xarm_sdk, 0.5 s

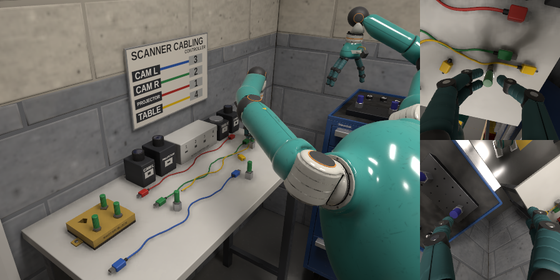R 413 -389 266, 0 1 -100, 33 94 1, 126, tips 0 -75 146, 12 74 147, -12 74 147. L 589 -68 61, -5 6 -100, 42 -90 -8, 23, tips 0 21 146, 12 -19 147, -12 -20 146. Base. Camera -291 818 634, 72 -55 -44, -61 -80 0
right.set_servo_cartesian([412.6, -389.2, 266.3, 179.7, 0.0, 160.8])
right.set_gripper_position(850)
right.move_thumb(0.0, -74.9, 145.6)
right.move_index(11.5, 73.7, 146.7)
right.move_middle(-11.5, 73.7, 146.7)
left.set_servo_cartesian([588.7, -68.2, 60.9, -175.6, 0.8, 25.0])
left.set_gripper_position(157)
left.move_thumb(0.0, 20.7, 145.6)
left.move_index(11.5, -19.5, 146.7)
left.move_middle(-11.5, -19.9, 146.4)
base.move(0.0, 0.0, 0.0)

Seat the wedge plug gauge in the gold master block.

right.set_servo_cartesian([412.4, -389.1, 266.1, 179.7, 0.0, 160.8])
right.move_index(11.5, 73.6, 146.8)
right.move_middle(-11.5, 73.6, 146.8)
left.set_servo_cartesian([586.7, -68.5, 60.9, -175.6, 0.8, 25.0])
left.set_gripper_position(61)
left.move_thumb(0.0, 12.5, 145.7)
left.move_index(11.5, -10.6, 146.8)
left.move_middle(-11.5, -12.0, 146.5)
